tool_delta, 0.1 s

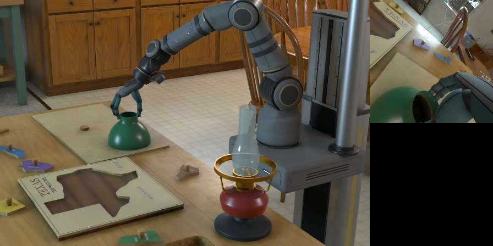R -173 617 1781, 3 100 0, -98 3 -21, 49, tips 13 7 105, 17 69 105, 3 68 105. Base. Camera 720, 0 34 94, 100 -1 0

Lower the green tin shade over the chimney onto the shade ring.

R507498473500500497486t501517498i499488499m500494499 B500500500
